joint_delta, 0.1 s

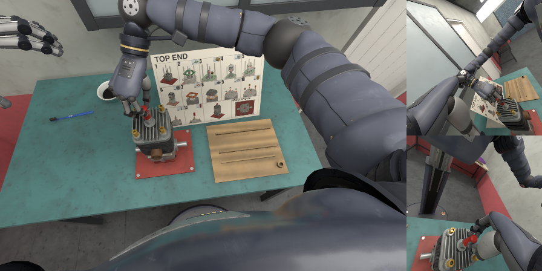R joints 77 11 -78 79 114 -88 -75, 435 53 309, -6 0 -100, -79 61 4, 10, tips 14 33 124, 24 56 125, 5 60 125, -10 43 56, -22 42 51. L joints 43 71 -20 119 124 -65 -35, 420 201 482, 11 -41 -90, -23 87 -43, 96, tips 15 23 117, 21 -116 117, 4 -117 119, -12 -118 115, -28 -114 94. Torso joints 769. Base. Head -16 63. Camera 111 -17 732, 43 -12 -89, -27 -96 0

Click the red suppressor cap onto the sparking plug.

R500500500501500500501490t502513496i498493497m500494498r500499500l500500500 L498501501501501501499500t501500500m500500500l499500500 B500500500 E500500
